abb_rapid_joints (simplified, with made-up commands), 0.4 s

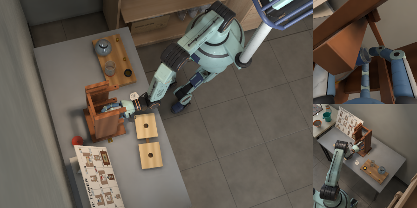R joints -19 64 99 31 -76 52, 657 107 127, 97 -20 -12, -11 -86 50, 36, tips 0 -29 147, 16 9 143, -26 16 146. Torso joints 280. Base. Camera 938 578 1945, -28 -21 -94, -85 51 14
MoveAbsJ [-18.6,63.9,98.7,31.1,-75.6,52.1], v10, fine, tool0;
g_MoveTo 35.6;
Set_thumb [0.0,-29.0,146.8];
Set_index [15.6,9.0,142.6];
Set_middle [-25.6,16.3,146.1];
Set_torso [279.5];
Set_base [0.0,0.0,0.0];

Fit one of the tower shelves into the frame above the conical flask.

MoveAbsJ [-18.8,63.8,99.5,31.3,-76.3,52.3], v20, fine, tool0;
g_MoveTo 55.7;
Set_thumb [0.0,-36.3,146.4];
Set_index [29.9,17.1,146.0];
Set_middle [-31.1,18.0,146.2];
